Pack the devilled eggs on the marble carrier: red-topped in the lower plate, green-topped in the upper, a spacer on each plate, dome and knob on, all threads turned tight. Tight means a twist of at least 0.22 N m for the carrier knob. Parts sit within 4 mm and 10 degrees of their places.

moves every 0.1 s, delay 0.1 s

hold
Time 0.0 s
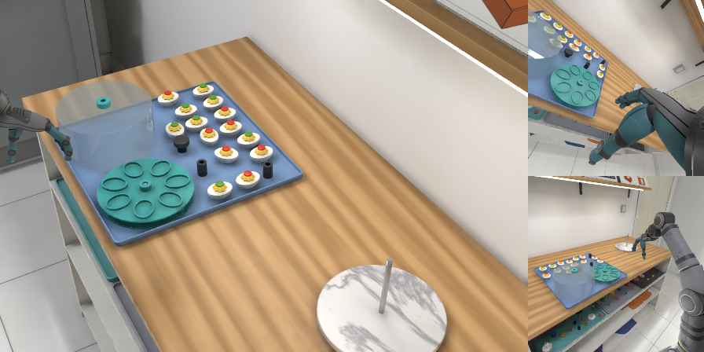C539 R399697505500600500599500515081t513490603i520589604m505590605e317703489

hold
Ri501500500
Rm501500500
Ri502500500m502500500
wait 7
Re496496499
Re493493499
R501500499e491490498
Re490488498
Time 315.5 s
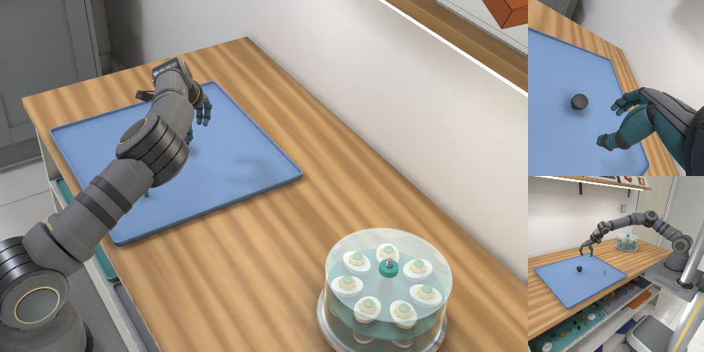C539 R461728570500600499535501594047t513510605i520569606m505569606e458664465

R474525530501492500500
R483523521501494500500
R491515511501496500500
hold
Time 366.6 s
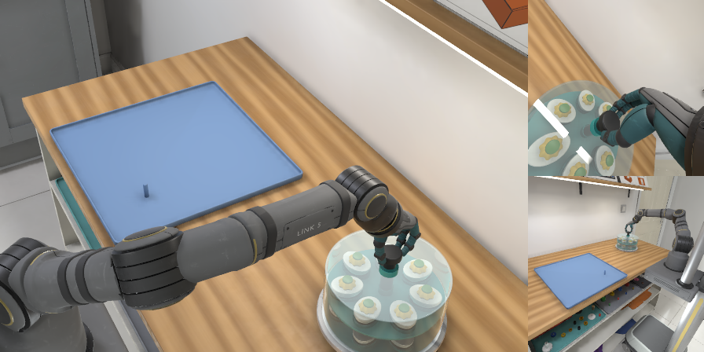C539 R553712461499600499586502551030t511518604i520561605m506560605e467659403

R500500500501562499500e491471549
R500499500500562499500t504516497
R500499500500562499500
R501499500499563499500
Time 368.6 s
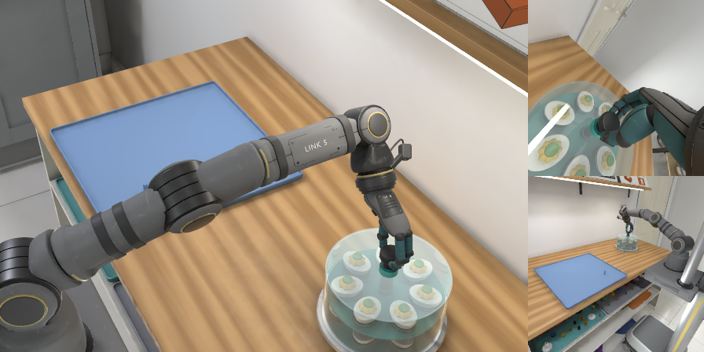C539 R552712460500600501536500407030t511517604i520560605m505559605e472667444

R501500501500485501500t500499500i500501500m500501500
R501500500500470501500t500499500i500501500m500502500
R500500500500455501500t500498500i500502500m500502500
R499500500500444500500t500496500i500504500m500504500
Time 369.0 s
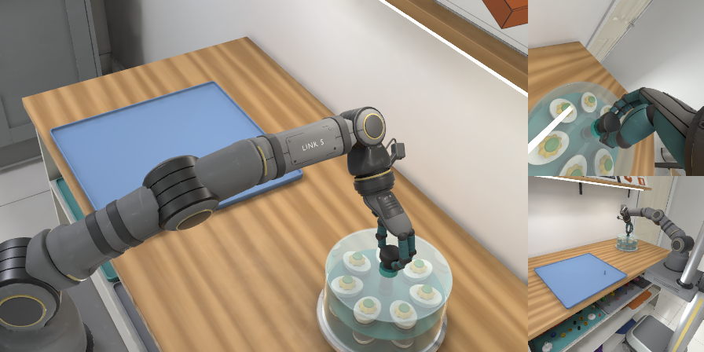C539 R553712461500600500551500414034t511514604i520561605m504561605e471661440

R498500499500440500500t501496500i500505500m501505500e478465452
R498499500500438500500t501498500
R499499500500438500500t501500500
R499499501500437500500m500501500e495502450
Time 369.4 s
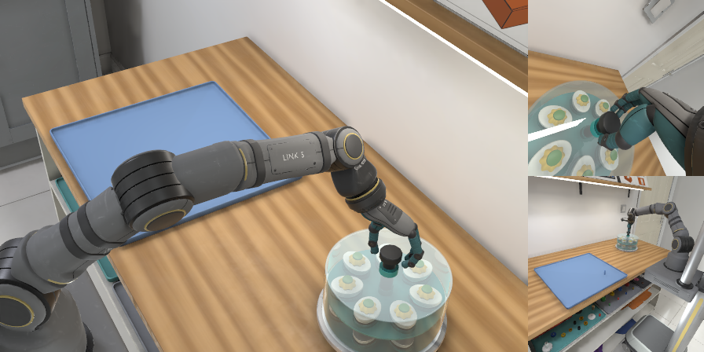C539 R553712461499600500593501464043t512511604i520566605m505566605e464649424

R500499500501438500500
R501498500501438500500
R502497499502438499500
R502497499502438499500
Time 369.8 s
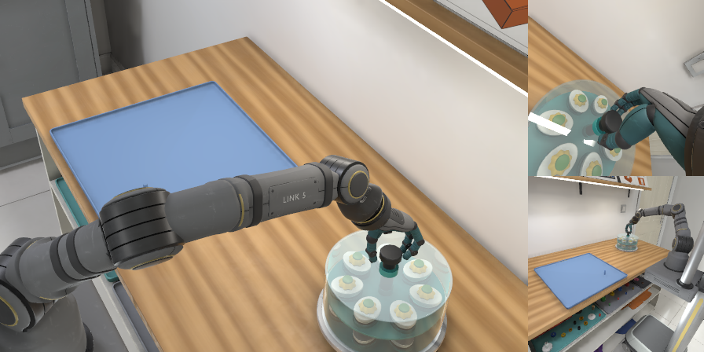C539 R552713461498600498594502535043t512511604i520567605m505567605e464652408

R502498498502438500500
R502499498501442500500
R501501499501446500500
R499502500501457500500
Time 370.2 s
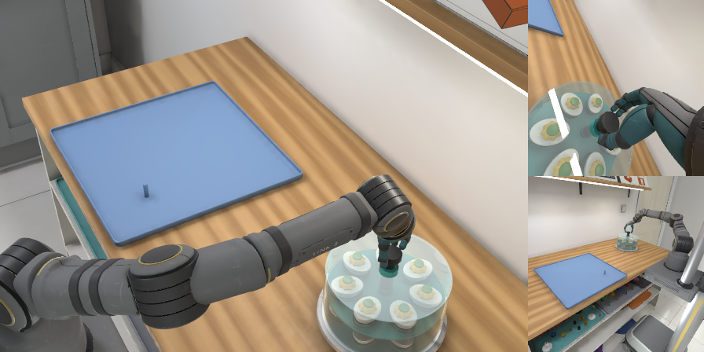C539 R553712461500600499548501588043t512511604i520567605m505567605e472669403

R498502501501474500500
hold
hold
R500499499500499501500
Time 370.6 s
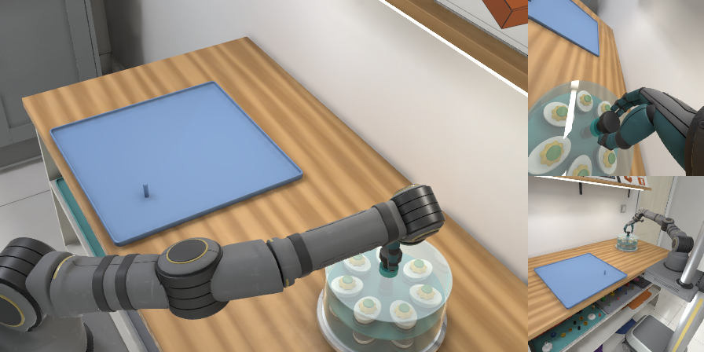C539 R553712461500600500512500599043t512511604i520567605m505567605e478676414

hold
hold
R500500500
hold
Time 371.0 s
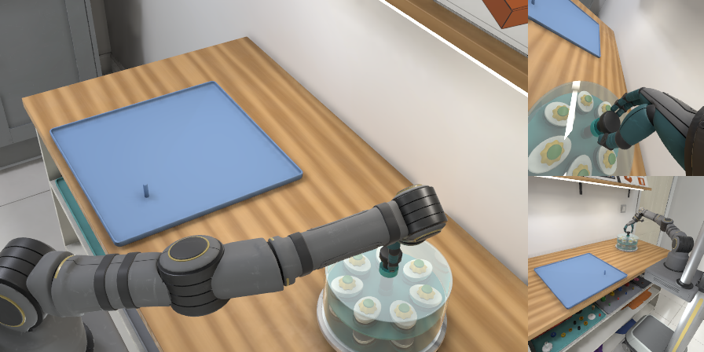C539 R553712461500600500511500599043t512511604i520567605m505567605e478677415

hold
hold
R500500500
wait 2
R500500500500501500500t500505500i500495500m500495500
R500500500500503500500
R500500500500507500500t500505500i500495500m500495500
R500499500500514499500t500504500i500495500m500495500e494495475
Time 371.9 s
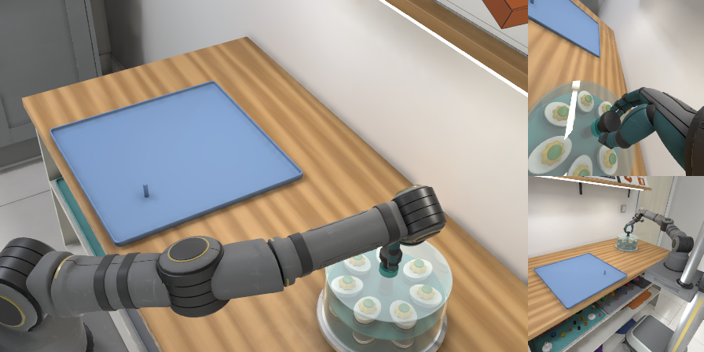C539 R553712461499600500513500599036t512514605i520563605m505563605e478677415

R500499499499529499500t500499500i500501500m500497500
R500499499500545500500t502514497i499494499m500493498
R499499499500555500500t503529491i499486497m500487495
R498500500501560500500t505538484i498480494m499482492
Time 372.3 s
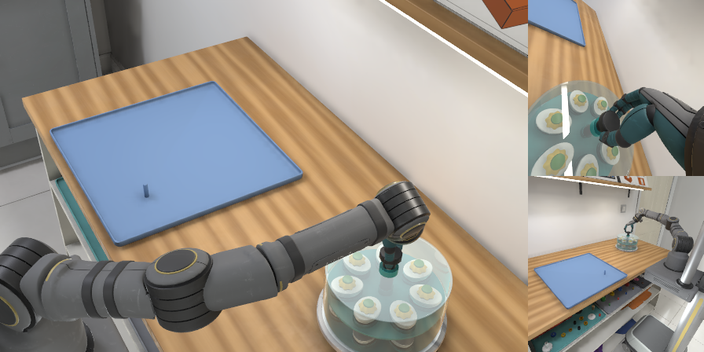C539 R553712461500600498540501591032t512516604i520562605m505560606e474672405

R498501500501561499500e473444513
R499501500501562499500t506538483i497479493m499480491
R499501500501562499500
R500500500500562499500m501480492e490472551
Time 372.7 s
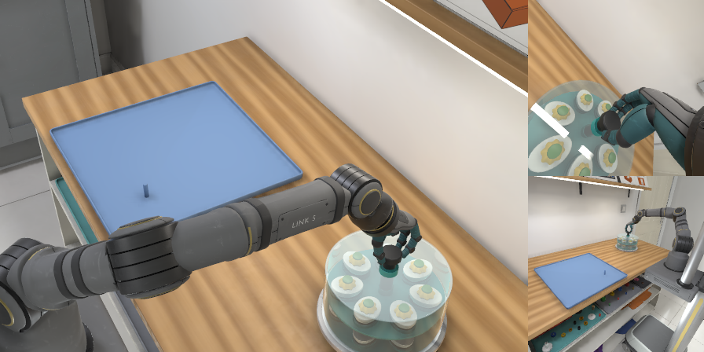C539 R552712461499600499590501543028t511519604i520560605m504560605e465654406

R500500500500562499500
R501500500500563499500
R501500500499563499500
R501500500499562499500
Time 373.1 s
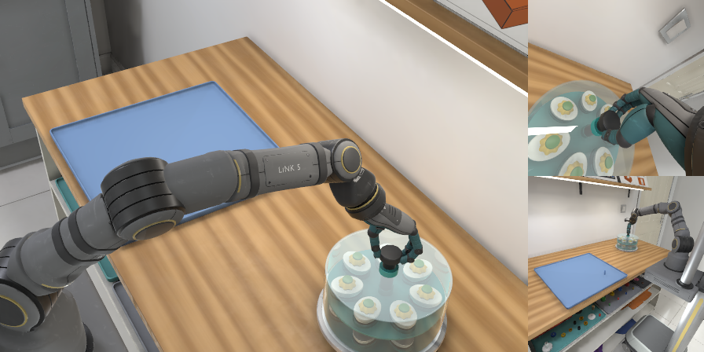C539 R552712461499600501596501473029t511519604i520560605m506560605e463648422

R501500500499558500500t508538483
R501500500499553500500
R500500500499543500500
R500500500499527500500
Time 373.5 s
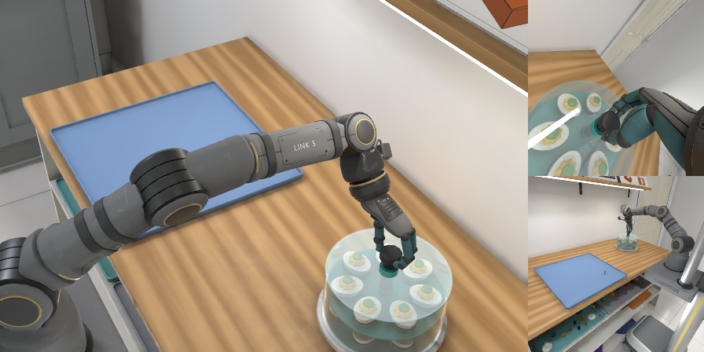C539 R552712461499600501557501418029t510518604i520559605m506559605e470658438

hold
Rt510539482
hold
hold
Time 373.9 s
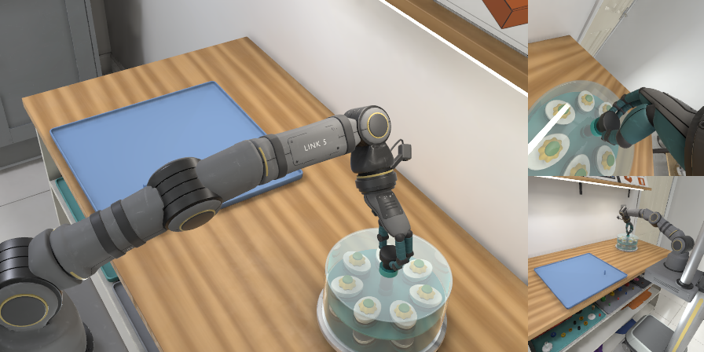C539 R552712461500600501537501407029t511518604i520559605m506559605e472667445

hold
hold
hold
hold
R501500500500499500500t508536485i497482494m498483493
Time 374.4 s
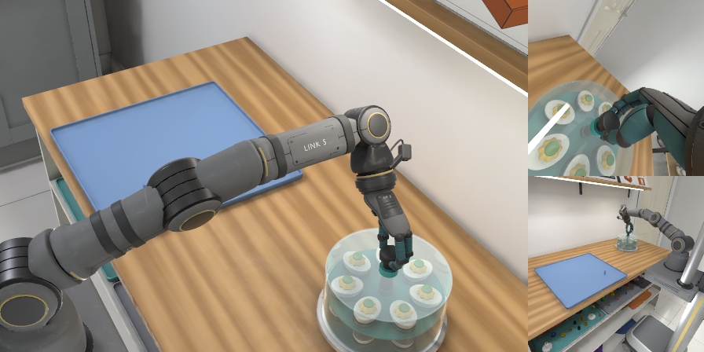C539 R552712461500600501537501407029t512518604i520559605m506559605e472667445

R501500500500497500500t504517496i499492498m499492497
R501500500500493500500t499500500i501500500m501500500
R501500500499485500500t499499500i501501500m501501500
R501500500499470500500t499499500i500501500m501502500
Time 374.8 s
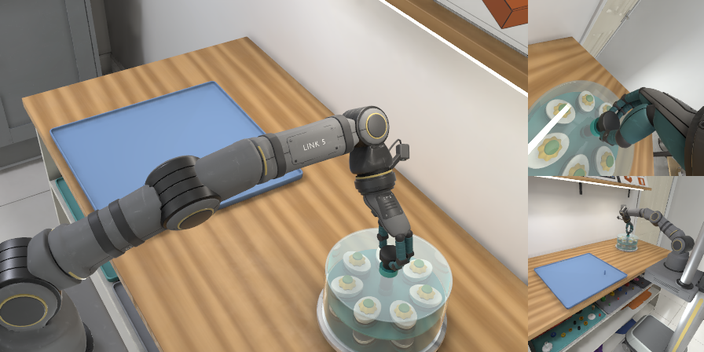C539 R552712460500600501541501409032t512516605i521561605m505560605e472665444

R501500500500455500500t500499500i500502500m501502500
R500500500500444500500t500497500i500504500m501504500
R499500500500440500500t501494499i500507500m500507500e478464454
R498500500500438500500i500504500m499505500
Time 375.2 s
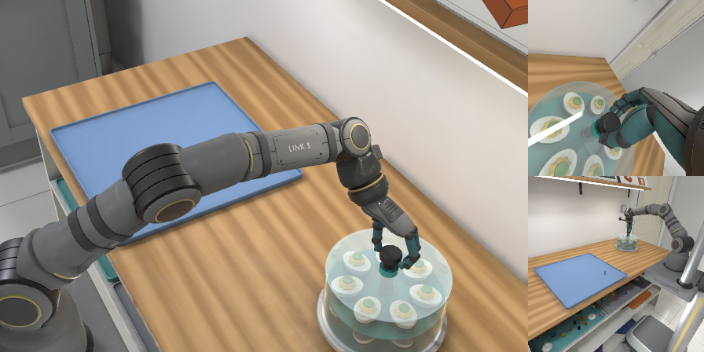C539 R553713461500600500581500441039t512513605i521564605m506563605e466653434

R498499500501438500500t501499500m499502500
R499499500501438500500
R500499500501438500500t500502501e505518447
R502498500501438500500t500502500
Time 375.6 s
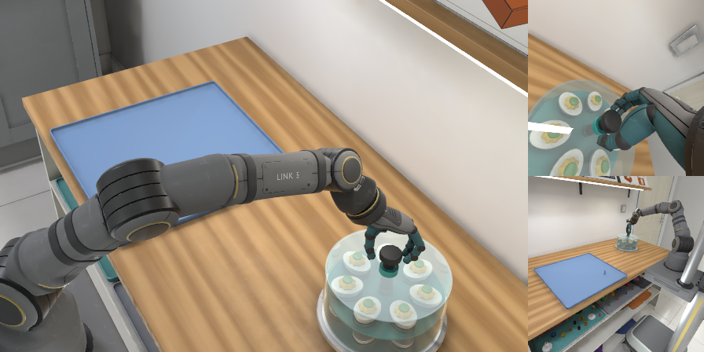C539 R552713461499600499600502509044t513510604i521567605m505567605e462646418

R502497499501438499500
R502496498502438499500
R502497498502439499500
R502499498502442500500
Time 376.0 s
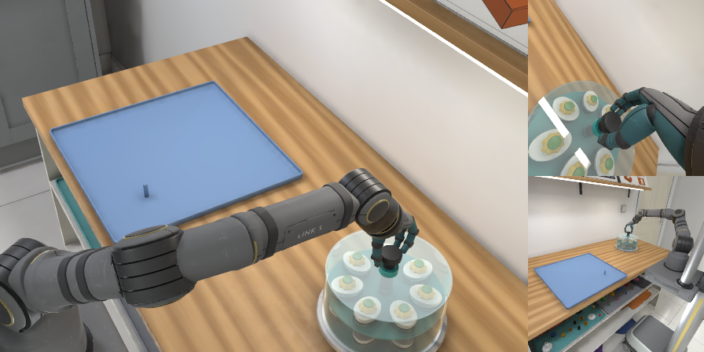C539 R552712461500600498569502573043t513512604i521567605m505567605e467659403

R502500499501446500500
R500502500501457501500
R498502500501474501500
R498501500
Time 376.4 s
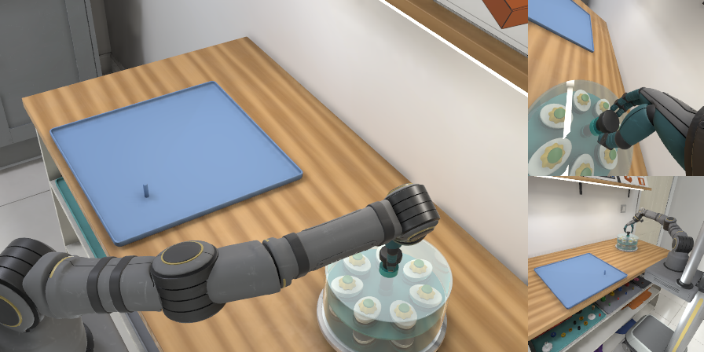C539 R553712461500600500517500599042t513512604i521567605m505567605e476674411

hold
hold
hold
R500500500500501500500t500503500i499497500m500497500
R500500500500503500500t500505500i499495500m500495500
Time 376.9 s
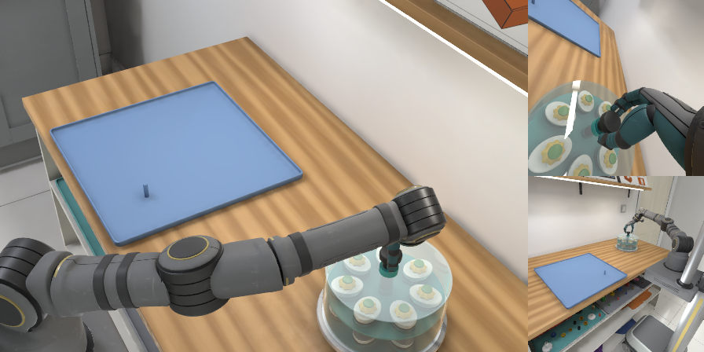C539 R552712461500600500512500599042t513512604i521567605m505567605e478676415

R500500500500507500500i500495500m500495500
R500499500500514500500t500504500i500495500m500495500
R500499500499529500500t500504500i500495500m500494500e486483466
R500499499500545500500t500506499i499497499m500496498
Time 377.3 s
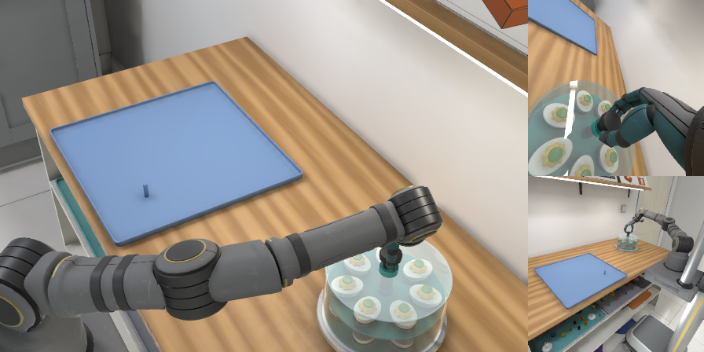C539 R553713461500600500519500598034t513516604i520562605m505562606e477675411

R500499499500555499500t502522494i499490497m500490496
R499500499501560499500t504535486i498484495m499484493
R499500500501561499500t504537484i498482495m499482493e472443516
R499501500501562500500t505538483i497480494m499481492
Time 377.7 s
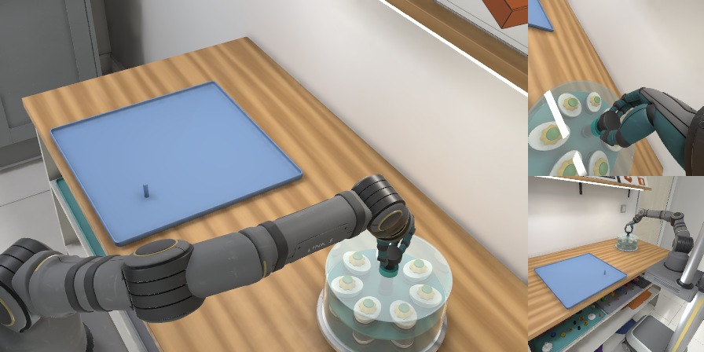C539 R553712461499600499569502572029t513518604i520560605m505560605e469662402

R500500500501562500500t505537484
R500500499500562499500m500480492e489474552
R501499499500562499500
R501499499499563499500
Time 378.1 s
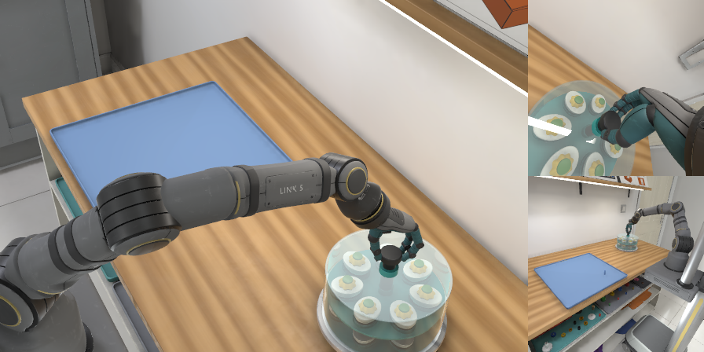C539 R552713461498600500600502509029t512519604i520561605m504560605e462647416

R501499499499563499500
R501499499499562499500
R500499499499558499500
R500499499499553499500
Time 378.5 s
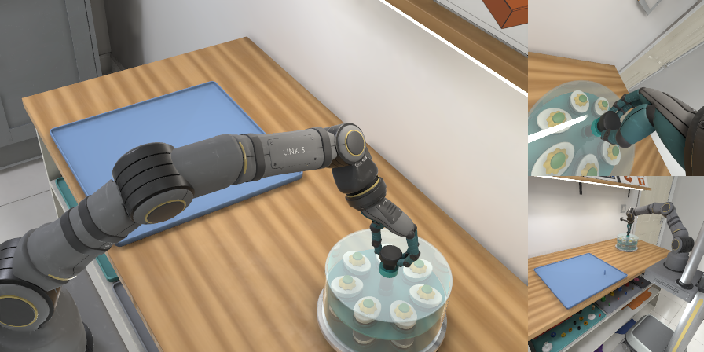C539 R553712461499600501580501440029t511518604i520559605m506560605e465651432

R499500499499543500500t510538483
R498500499499527500500
R499499499500495500500
Rt515538482
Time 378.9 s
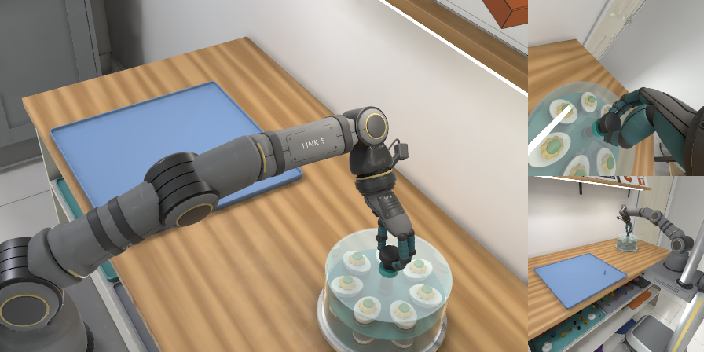C539 R553713461500600501540501408028t506519604i521558605m506560605e471665445

hold
R500499499
hold
hold
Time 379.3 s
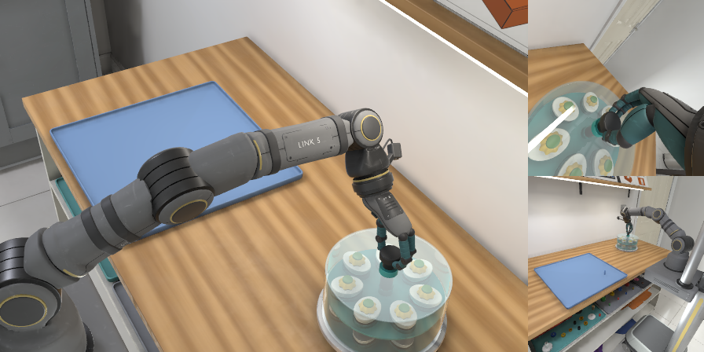C539 R553712461500600501551501414029t509518604i520559605m506560605e470660441

R500499499500503500500t513538482
R500499499500507500500
R501499499500509500500
R501499499500510500500
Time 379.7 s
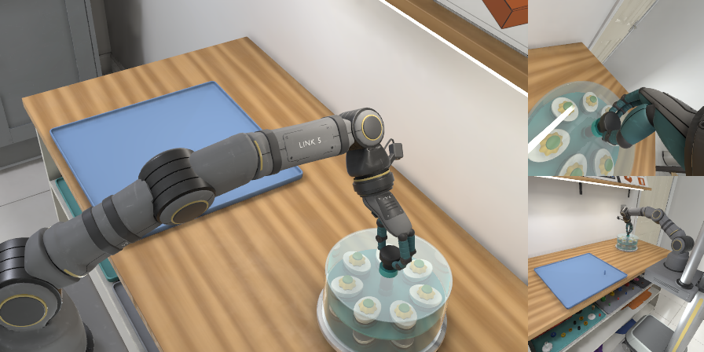C539 R553712461500600501548501412029t509518604i520559605m506560605e470661442

R501499499500510500500t514539482
R500499499500510500500
hold
R500499499500505500500t516539481
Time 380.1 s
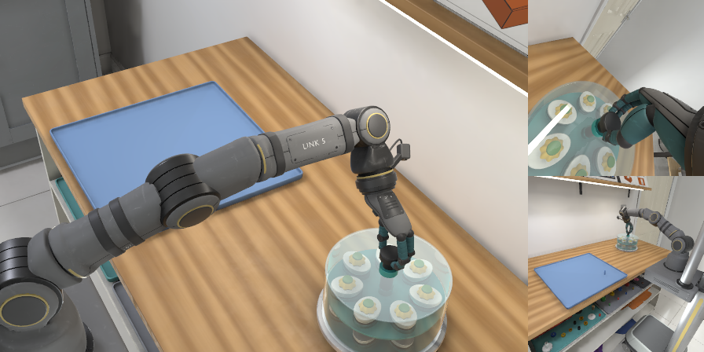C539 R553712461500600501539501408029t508518604i520559605m506560605e471666445

hold
hold
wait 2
Rt510522494i498490497m499489496
Rt499500500i500499500m500499500
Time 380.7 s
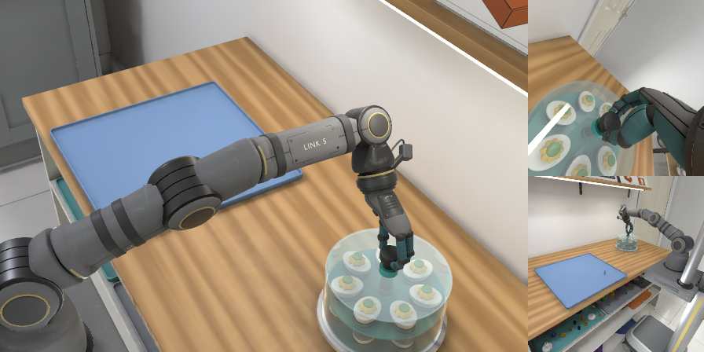C539 R553712461500600501537501407029t509518604i521559605m506560605e472668446

Rt500499500i500501500m500501500
Rt501499500i500502500m500502500
R500494500t502499500i500503500m500502500
R499488500t502499500i500503500m500502500
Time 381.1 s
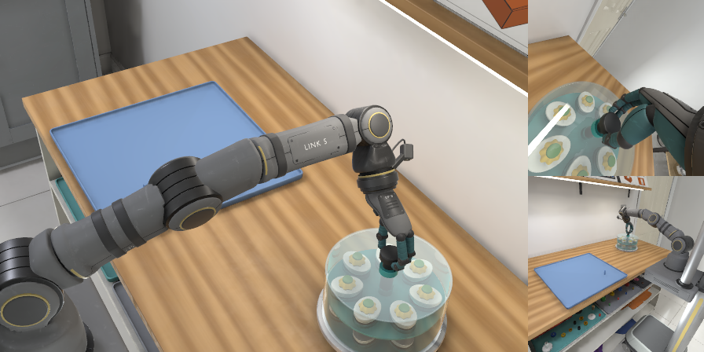C539 R553712461500600501536501407034t507515604i521561605m506562606e472668446

R498477499500499500500t503492500i500508500m500507500
R495469498500497500500t503493500i499507500
R486464496500493500500t503496500i499504500m500504500
R475464493500488500500
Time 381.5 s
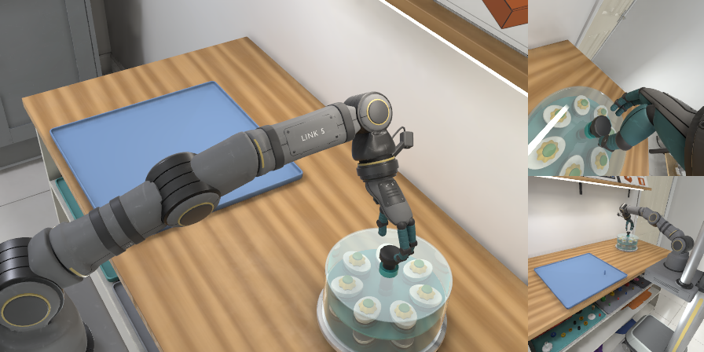C539 R552704461500600501537501407047t511509604i520568605m506569606e471666447

R462467490500483500500t501501500e460431460
R450472487500480500500t501501500
R441479485500478500500
R437486484500477501500
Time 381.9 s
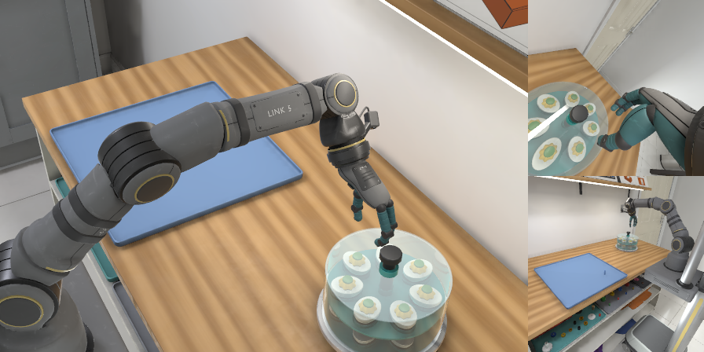C539 R539694457501600501555500416046t512510604i520568605m506569606e460645435

R438494484499477501500
R442501484499478501500
R453508487499481501500
R465512490500485501500
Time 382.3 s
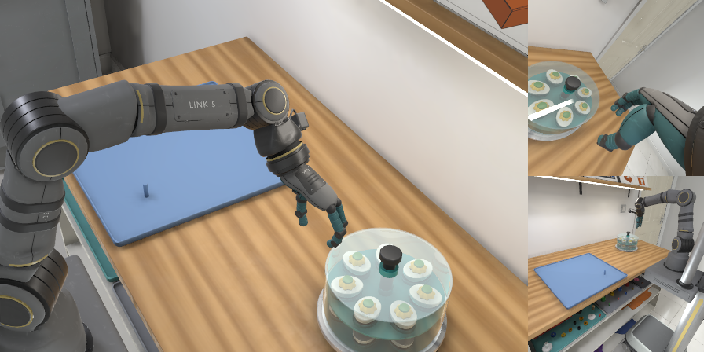C539 R519691452501600501575499434046t513510604i520568605m506569606e434629428

R480511494500491501500
R491507497
hold
R500501499500499501500
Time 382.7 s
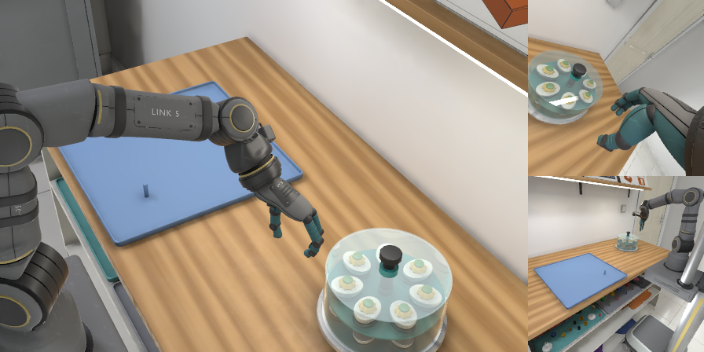C539 R512695450501600501582500443046t513510604i520568605m506569606e421627429

hold
hold
hold
hold
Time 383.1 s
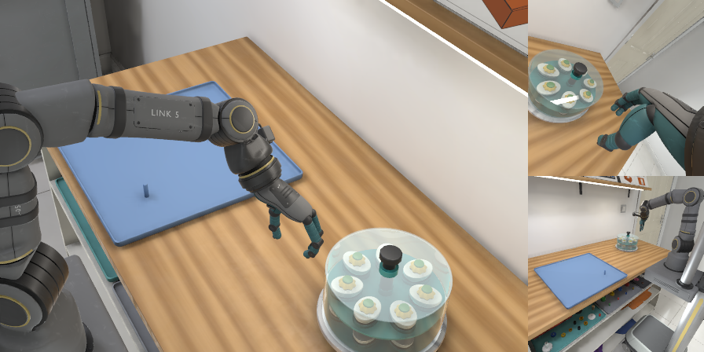C539 R511695450500600500582500443046t513510604i520568605m506569606e420627429

hold
hold
hold
hold
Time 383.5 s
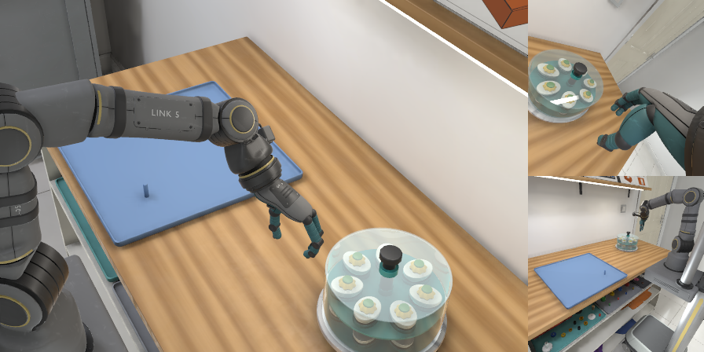C539 R511695450500600501582500443046t513510604i520568605m506569606e420627429

hold
hold
hold
hold
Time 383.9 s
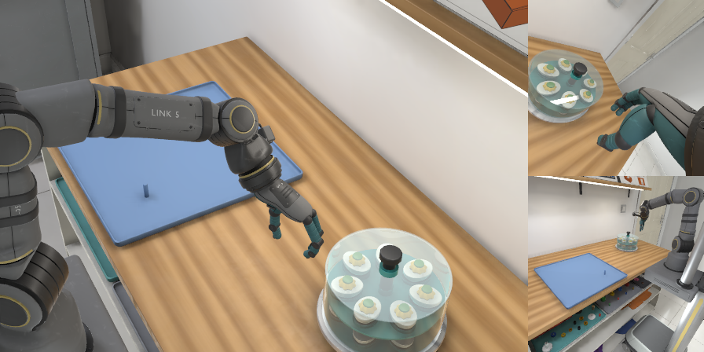C539 R511695450500600501582500443046t513510604i520568605m506569606e420627429

done
